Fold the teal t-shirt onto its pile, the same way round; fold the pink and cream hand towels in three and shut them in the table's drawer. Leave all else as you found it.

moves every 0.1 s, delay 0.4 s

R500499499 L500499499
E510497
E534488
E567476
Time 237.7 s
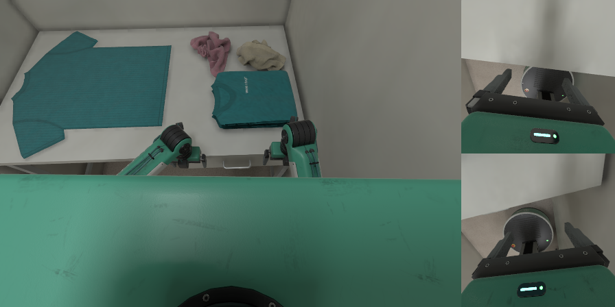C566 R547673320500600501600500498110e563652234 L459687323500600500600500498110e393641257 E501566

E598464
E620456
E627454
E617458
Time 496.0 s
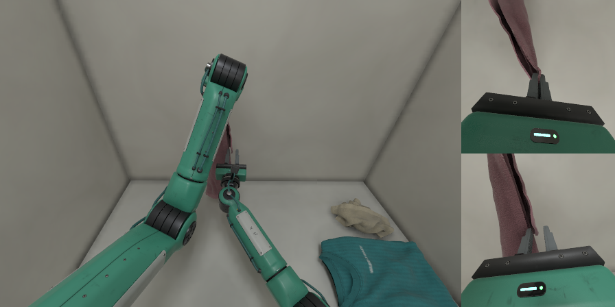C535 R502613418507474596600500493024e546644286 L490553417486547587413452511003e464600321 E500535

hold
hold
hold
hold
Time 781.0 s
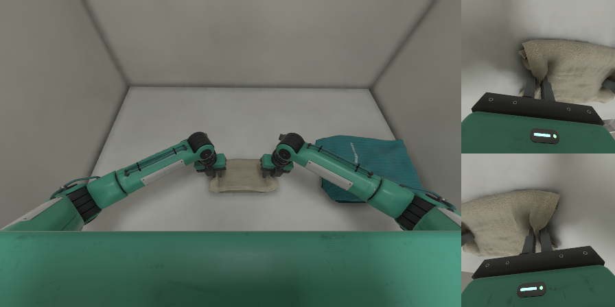C557 R536684343479598501598521499011e619623283 L487684344520598500598480498012e397628294 E500557

R500486499 L499486499
R501486499 L499486499e497494506
R501486499 L499486500
R500487499 L499487499
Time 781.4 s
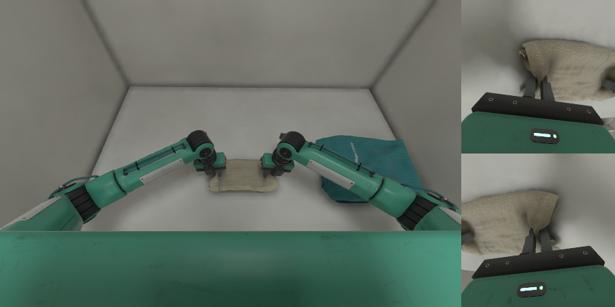C557 R536681343480598501598520499011e619622283 L486681344520598500598480499011e396627294 E500557

R500487499 L499487499
R501487499e502494505 L499488499
R501492500e502495505 L500492499
hold
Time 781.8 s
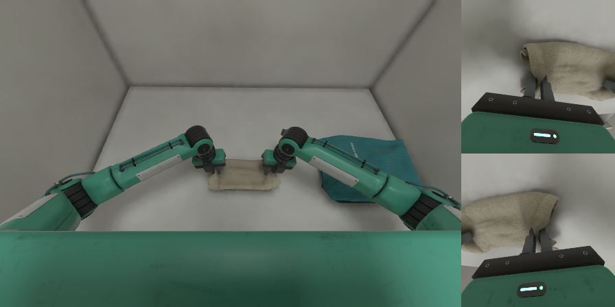C557 R537675343480598501598520499011e621620284 L486675344520598500598480499011e395625296 E500557

hold
L499499499
L499499499
R499498498 L499498499
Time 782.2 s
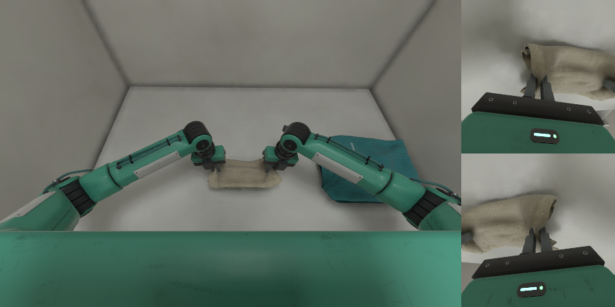C557 R537671343480598501598520499011e622618285 L486671344520598500598480499011e395624297 E500557

R499492498 L500492498
R498485497 L501485497
R497482496 L502482497
R497482496 L502482496
R498482497 L502482496
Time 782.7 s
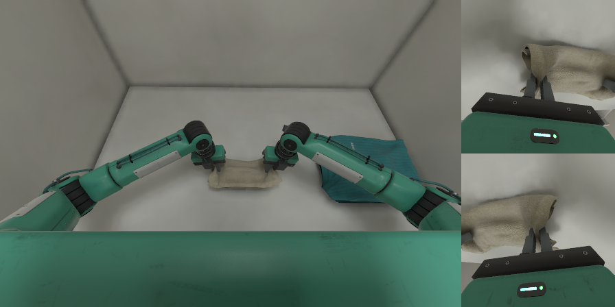C557 R537670343480598501598520499011e622618285 L486670343520598500598480499011e395624297 E500557

R498482497 L502482496
R497482496 L503482497
R497482496 L502482496
R497482496 L502482496
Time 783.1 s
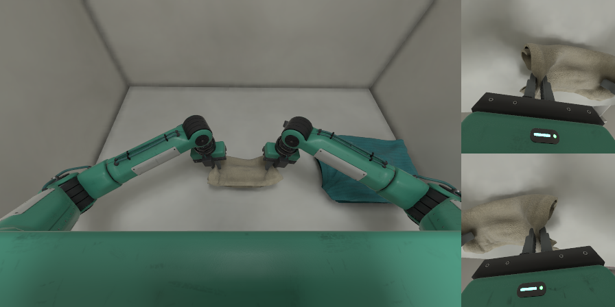C557 R536663342480598501598520499011e622617287 L487663342520598500598480499011e395623299 E500557

R497482496 L502482496
R497482496 L502482496
R498483496 L502483497
R498489498 L501490498
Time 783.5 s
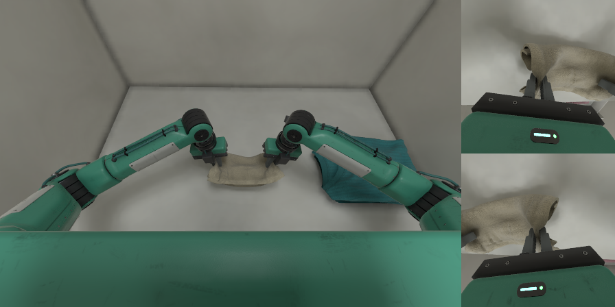C557 R535655340480598501598520499011e622615288 L488655341520598500598480499011e395621301 E500557

L500496498
hold
hold
R500499498500501500500
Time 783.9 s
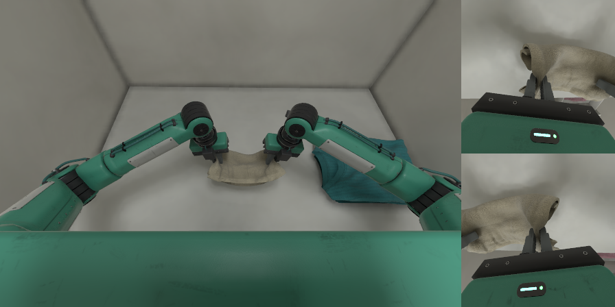C557 R534649339480598501598520499011e622614290 L489648340520598500598480499011e396620303 E500557

hold
R500499499
hold
B498499496
B493497487
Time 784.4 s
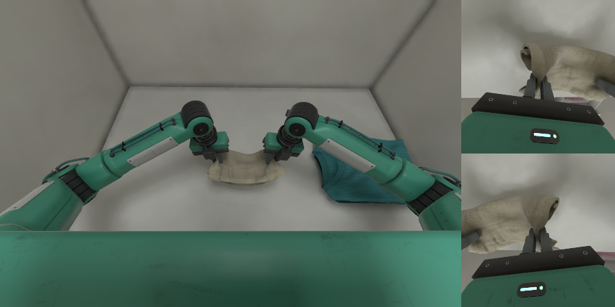C557 R534648339480598501598520498011e622613291 L489648340520598500598480498011e396619303 E500557

B486495474
B479492460
B473490449
B468489439
B465488432
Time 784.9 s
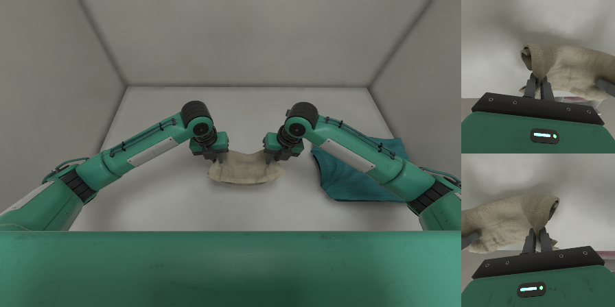C557 R534648339480598500598520498011e623613290 L489648339520598499598480499011e397619302 E500557

B463487427
B462486426
L499499500500500499500 B461486425
B463487429
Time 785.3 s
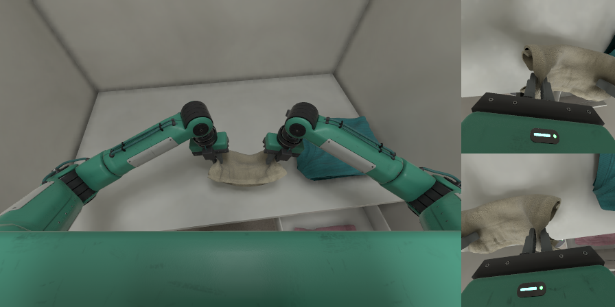C557 R534648338480598501598520498010e622613290 L489648339520598500598480499011e396619302 E500557

B465488434
B470490442
B475491451
B481493463
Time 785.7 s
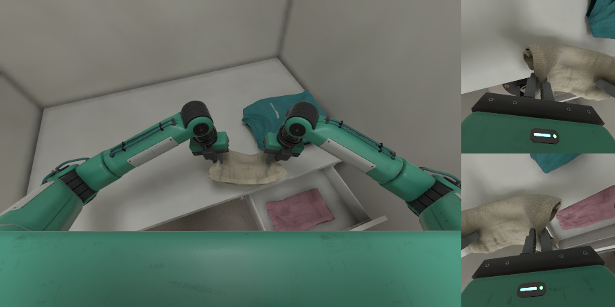C557 R534648339479598500598521498010e625613285 L489648340520598499598480499011e399619303 E500557

B487495476
B494498489
hold
hold
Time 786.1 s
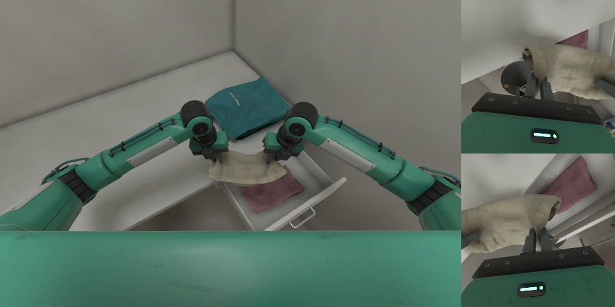C557 R533648340479598501598521498010e622614292 L489648340521598500598479499010e395620304 E500557

hold
hold
hold
hold
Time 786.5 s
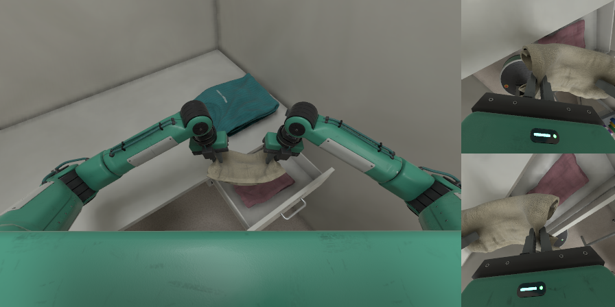C557 R533648340479598501598521498010e622614292 L489648340521598500598479499010e396620304 E500557

hold
hold
hold
R505499503500497500500 L505499498500497500500
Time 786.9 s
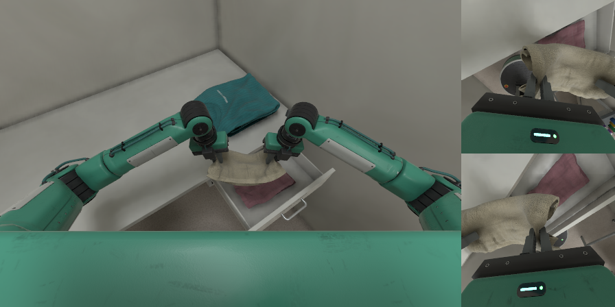C557 R534648339480598501598520498010e622613291 L489648340521598499598479499010e396620303 E500557

R510500508500494500500 L510500497500494500500
R512501510500494500500 L513501497500493500500
R511502510500493500500 L513502497501493500500
R510502510500493500500 L512502497501493500500
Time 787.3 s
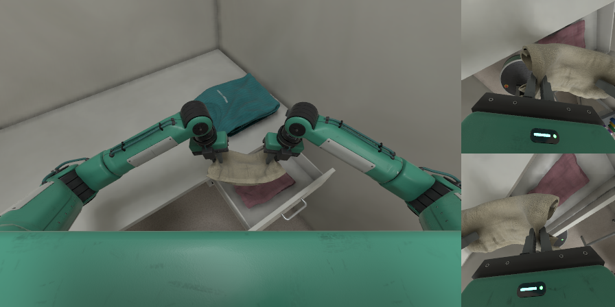C557 R534648339480598501598520498010e622613291 L489648340521598499598479499010e396620303 E500557

R510502510500492500500 L512503497500493500500
R510503509501492500500 L511504498500493500500
R510504509501492500500 L512504499500492500500
R510505509500492500500 L512505499500492499500
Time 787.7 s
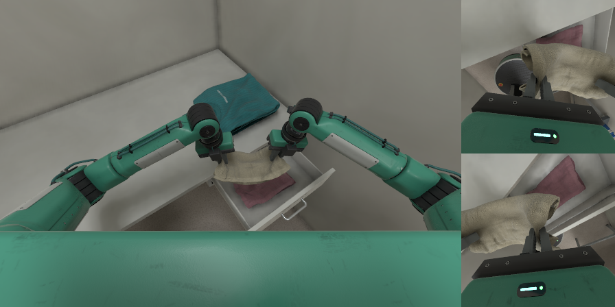C557 R538649343480598498598521508010e624611291 L494649339520598502597479509010e400622303 E500557

R510505509500492500500 L511506499500492500500
R509505509500492500500 L511505498501492500500
R508505509500492500500 L511506498501493500500
R508506510500493500500 L512507499500493500500
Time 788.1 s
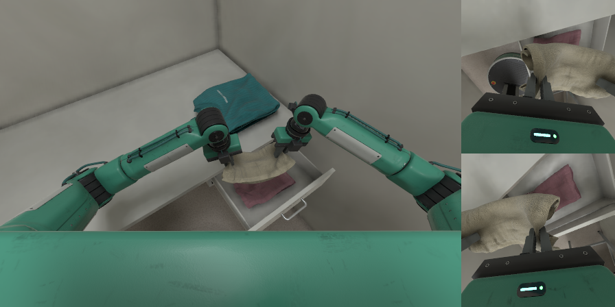C557 R543651348480598496596521519010e625609291 L499651339520598504596480519010e406624303 E500557

R509508510500493500500 L513508500500493500500
R509510511501493500500 L514510501500493499500
R509512511501493500500 L514512501500493499500
R509514511500494500500 L514514500500494500500
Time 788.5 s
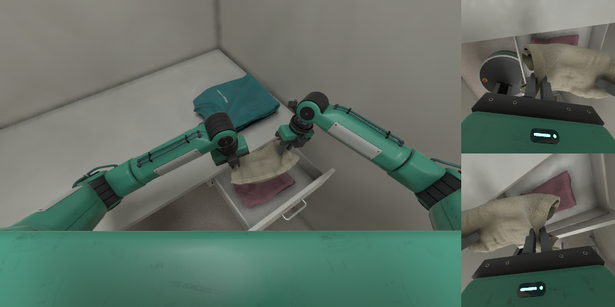C557 R547654352480598493593521530010e626608292 L505654338520598507593479530010e411627302 E500557

R509515512500494500500 L515515500500494500500
R508516512501493499500 L514516501500493500500
R508517510501493499500 L513517501501493500500
R507517508500494500500 L511518501501494500500e511504497
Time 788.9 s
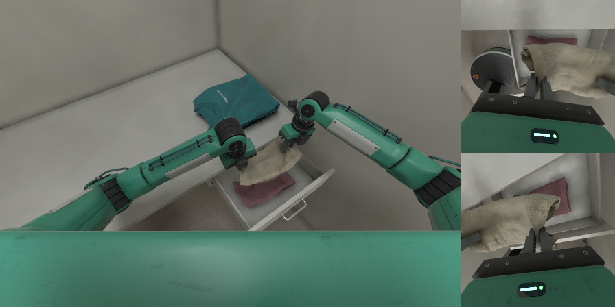C557 R551658357481598492590521539010e625608293 L511658339519598508590479539010e417630301 E500557

R505517507500494500500 L509518501500494499500e509503497
R503518505501493500500 L506518500500493499500
R502518503501494500500 L503518499500494500500
R501518500500496500500 L501518500500496500500
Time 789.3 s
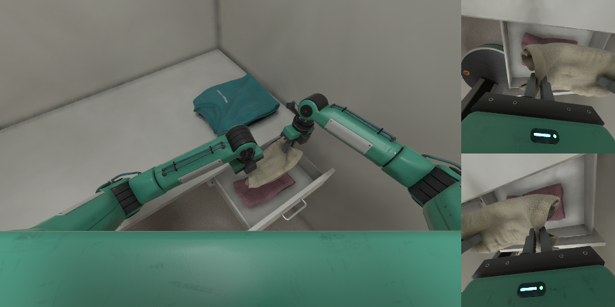C557 R555665362482598490586521546010e623609295 L517665340518598509586480546010e424633299 E500557

R500518499 L500518499
R499518499 L499518499
R499519499 L499519499
R499520499 L499520499
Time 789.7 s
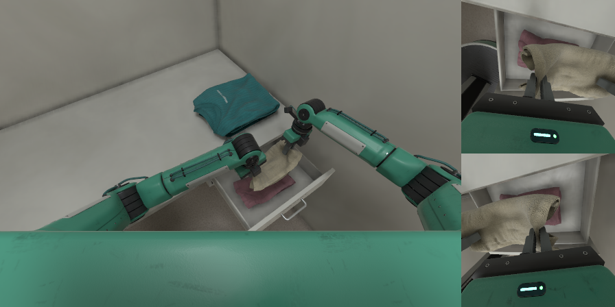C557 R558674365483598488581521554010e620610296 L521675340517598511581479554010e427635297 E500557

R500520499 L499521499
R500521499 L500521499e502502498
R499521499 L500521499
R499521500 L499522499
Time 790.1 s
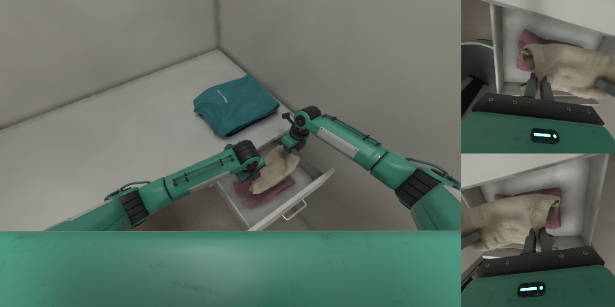C557 R558683366483598488581521555010e618613295 L521683340517598512580479556010e427637294 E500557

R500520499 L499520499
R499513499 L499512499
L499503499
hold
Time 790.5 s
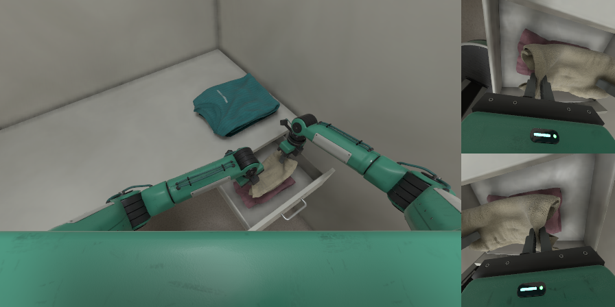C557 R558693366483598488581521555010e615617295 L521693341517598512581479556010e428638292 E500557

hold
hold
hold
R499498499 L498498500
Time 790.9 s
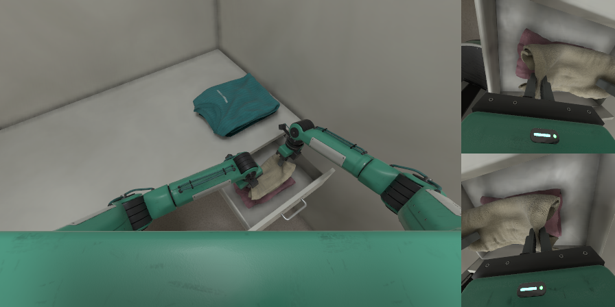C557 R558699366483598488581521555010e612619295 L521699340517598512581479556010e429639291 E500557

hold
hold
hold
hold
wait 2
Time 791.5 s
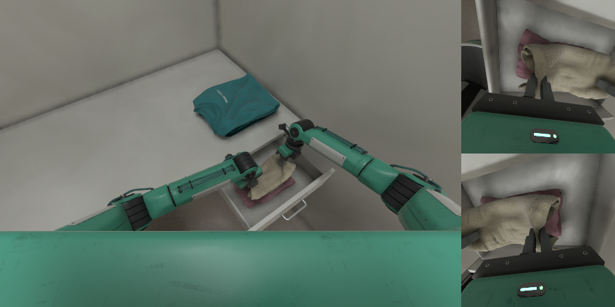C557 R558699366483598488581521555010e612619295 L521699341517598512581479556010e429639291 E500557

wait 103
R499499499 L499500499
R499504499 L499505499
R499510499 L499510499
R499513500 L499511499
R500513500 L499511499
R500512499 L498511499
R500511499e494501503 L498511499
R499510500 L499510499
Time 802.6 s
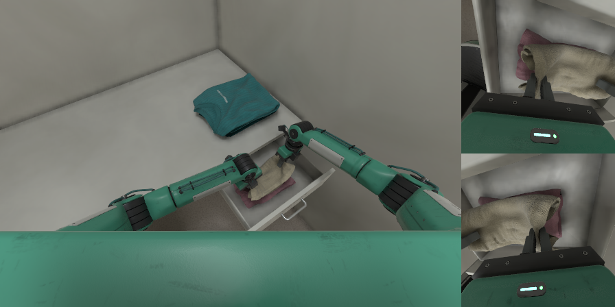C557 R558702366483598488581521555010e611619295 L521702341517598511581479556010e429639290 E500557

R499509501 L498509499
R500509500 L498509498
R500509499 L499509498
R501508499 L499508499e502499502
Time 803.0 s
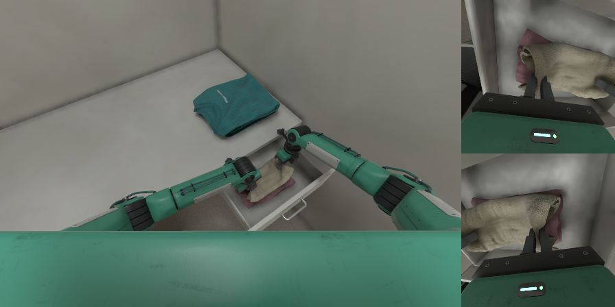C557 R558708366483598488581521555010e609621295 L521707341517598512580479556010e430640289 E500557

R500508500 L498507499
R500508500 L498507499
R500507500 L498508498
R502507500 L498507498
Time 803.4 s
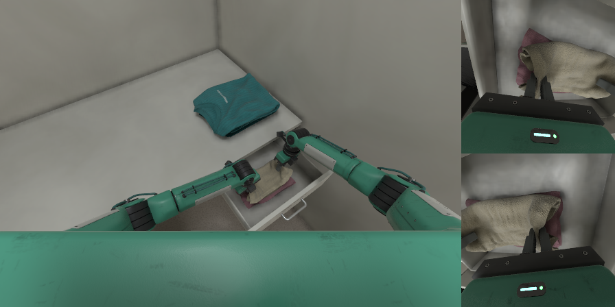C557 R558712366483598488581521555010e606622296 L520711340517598511581479556010e431641288 E500557

R501507500 L498507498
R501506500 L498507498
R501505500 L497506498
R501505501 L497506498
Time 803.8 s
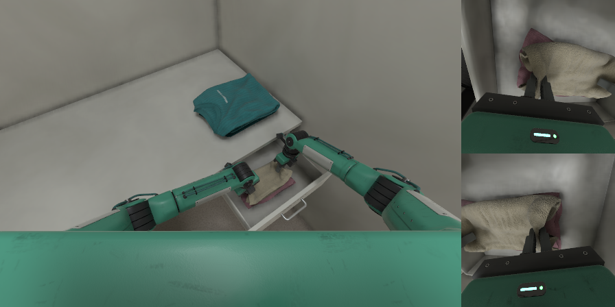C557 R559716367483598488581521555010e604623296 L520715340517598511581479556010e431641288 E500557

R501505501 L497505498
R501503500 L498503498
hold
hold
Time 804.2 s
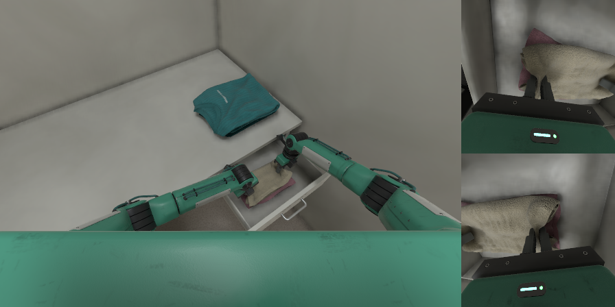C557 R560719367483598488581521555010e602624297 L519718340517598512580479556010e432642287 E500557

hold
hold
hold
hold
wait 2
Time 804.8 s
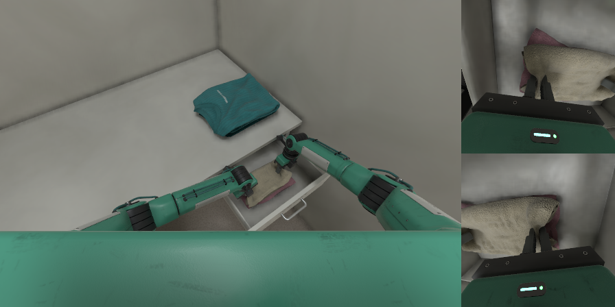C557 R560721368483598488581521555010e601624297 L518720339517598512580479556010e432642286 E500557

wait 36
R500499499501500500510 L499499499500500500510
R501499499500500500512 L499499498500500500512
R501499500 L498499498
R501498501501500499510 L498498498500500500509
R502498501 L497498498499500501500
R503498501502500498510 L496498497499500502510
R504498502502500497500 L495498497498500503500
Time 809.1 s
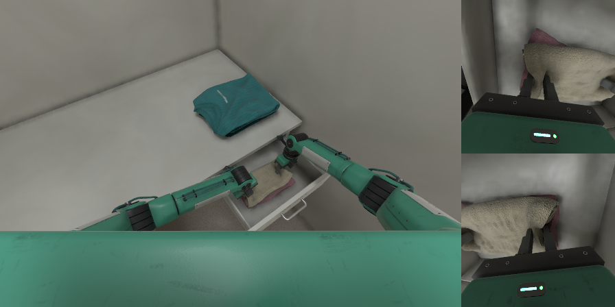C557 R560721368482598488581521555022e601624297 L518720339517598512581479555022e431642286 E500557

R504498502502500497510 L494498496498500503511
R504497503502500497500 L495498496498500503500
R503497503502500497510 L495498496498500503510
R503498502502500497500 L496498497498500503500
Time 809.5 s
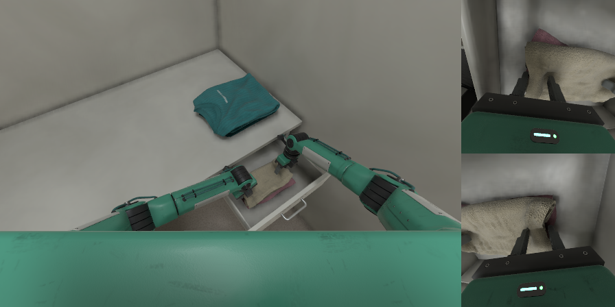C557 R561720369485598490581518556042e602624297 L517719338515598510581482556041e431642286 E500557

R502498501502500497500 L497498497
R501497500 L498498498499500501500
R500497500501500499500 L498498498
R500496499 L499496499
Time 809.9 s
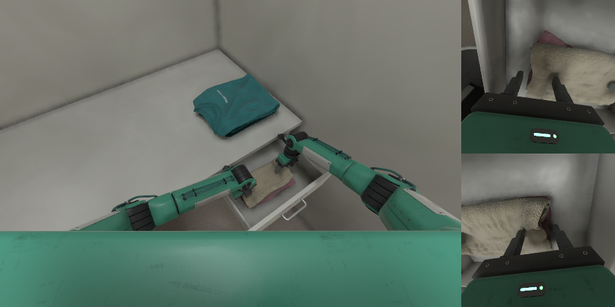C557 R563720370488599492582514556062e602624297 L515719337511599507582487556062e431642287 E500557

R500494499 L499495499
R500491499 L499492499
R500488499 L499489499
R500485499 L499485499e496497506
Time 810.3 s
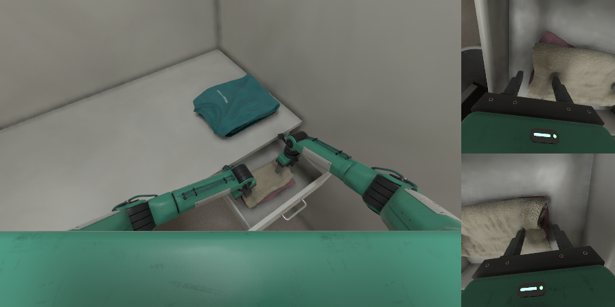C557 R564719371491599494582510556062e603623297 L514718336509599506582489556062e431641287 E500557

R500483499 L499483498
R500480499 L499480498
R501477498 L500477498
R501474497e512489502 L500474498
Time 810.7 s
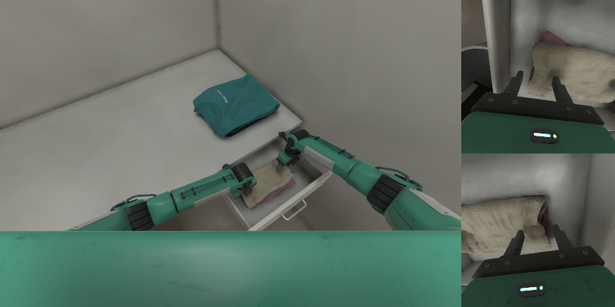C557 R564715370491599494582510556062e605622296 L514714336509599506582489556062e430641287 E500557

R501472497 L500472497
R500469498 L500470498
R500469499 L500470498
R500481499 L500481498
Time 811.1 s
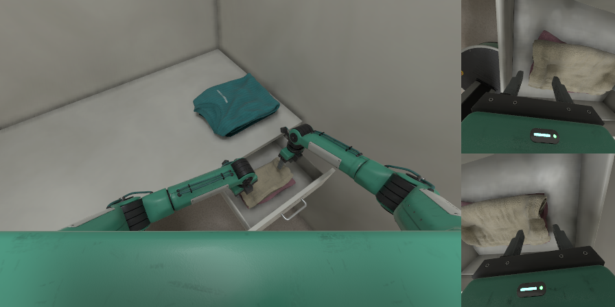C557 R565706370491599495582510556062e610620296 L514705336509599506582489556062e428640289 E500557

R500494498
L499499500
R499499499 Le500498505
hold
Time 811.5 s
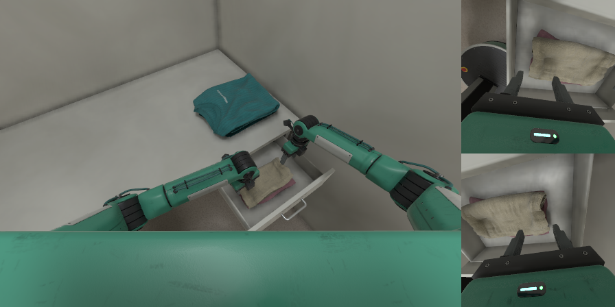C557 R565694370491599495582510556062e616615295 L515693335509599506582489556062e426639291 E500557

hold
hold
hold
L500500498
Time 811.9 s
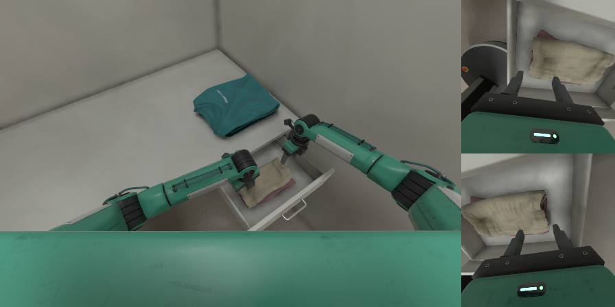C557 R565694369491599494582510556062e617614295 L515693335509599506582489556062e426638291 E500557

hold
hold
hold
R497499499500492500500 L500500500500508501500
R496499498501485500503 L502500501500515501503
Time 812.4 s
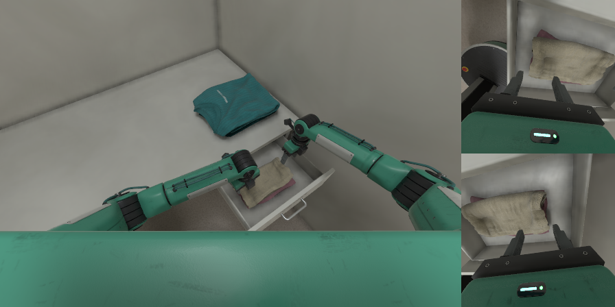C557 R565694369491599494582510556062e617614295 L515693335509599506582489556062e425638292 E500557

R496500498502483500500 L502501502501517501500
R497501498502482500503 L501502502501517501500
R497501498501482500500 L501502502500518501500
R496502498501483499500 L502502502500518501500
R496503498501483499500 L502504502500517501500
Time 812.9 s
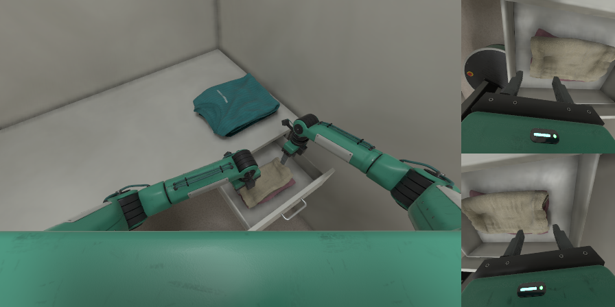C557 R565694369492599494575510565063e616614296 L515693335508600505588490547065e426637294 E500557

R496503498501482500503 L502505502500517501504
R496503498502482500500 L502504502501518501500e504491512
R496504498502483500500 L502504502501518501500
R496505497501483500500 L502505503500517501500
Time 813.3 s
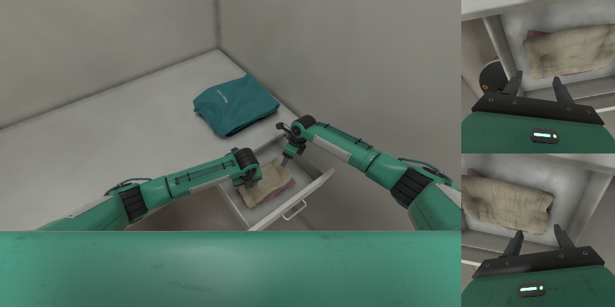C557 R564695369494600494555508583066e616613297 L516694336508600503597492521065e427634298 E500557

R496505498501482500503 L502506502500517501503
R496504498502482500500 L502506502500518501500
R495504498502483500500 L502506503501518501500
R495506497501483499500 L502507503501517501500
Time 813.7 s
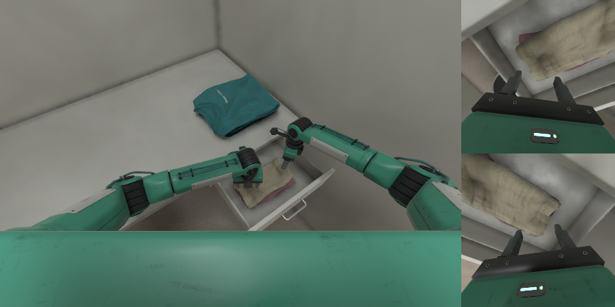C557 R562697368496600495531506595069e615613298 L518697338507600502600494495069e428631302 E500557

R494507497501484499500e494499506 L502507503500516501500
R494509497501484500500 L503509503500516501500
R494510498502483500500 L503510504500516501500
R493512497502484500500 L503511504500516501500
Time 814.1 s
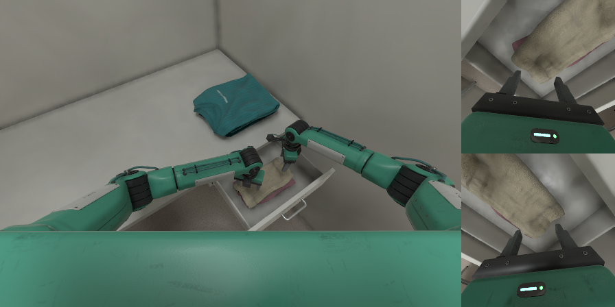C557 R560700368497600496505504600072e614613299 L519700339505600501595496468072e431629305 E500557

R493512497501484500500 L503512504501517501500
R494512497501484500500 L503512503501517501500
R495512498502484500500 L502512503500516501500
R496513497501483500500 L501512502500516501500e512495505
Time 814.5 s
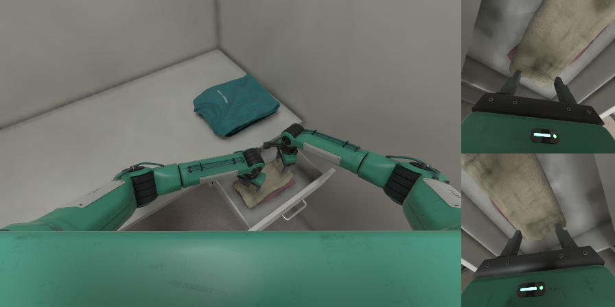C557 R558704367499600497480503598072e612613300 L520704341503600500584497446072e435627307 E500557

R497511498501485500500 L500512500501515501500
R499510499501491500500 L499511500501509501500
R500511500 L498510499
R501511500 L497510497
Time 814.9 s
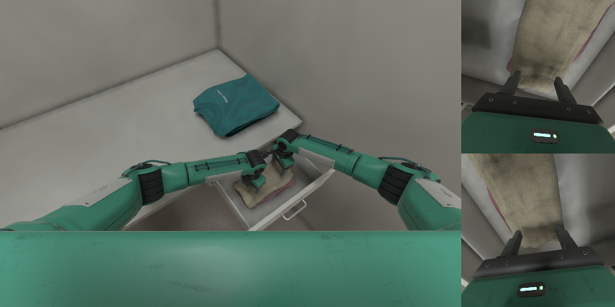C557 R556710366499600499456501590072e609615301 L522710343501600499568499427072e440626308 E500557

R502509501 L497510497
R502507502 L496509497
R503506502 L496506496
R504503502 L494504496
